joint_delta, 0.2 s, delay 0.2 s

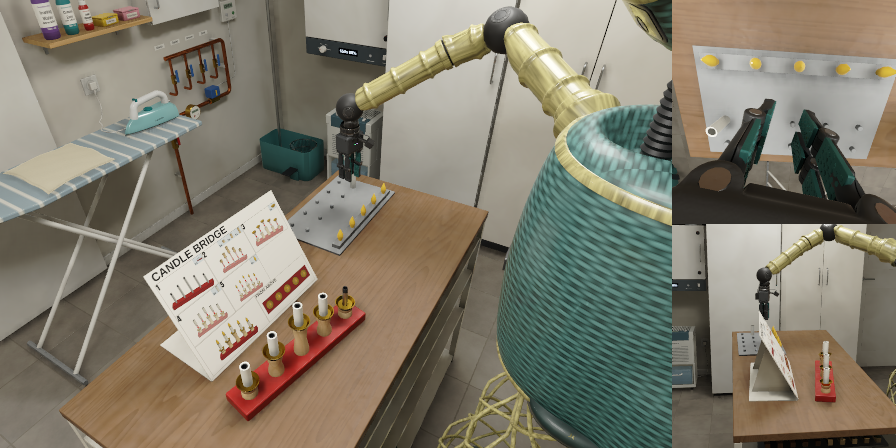R joints 116 49 35 87 -68 -58 37, 798 -461 159, -1 0 -100, 22 97 0, 32. Torso joints 804. Base. Camera 142 716 947, 42 -69 -60, -86 -51 -1

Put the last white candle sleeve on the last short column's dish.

R437504525360538482374500 B500500500
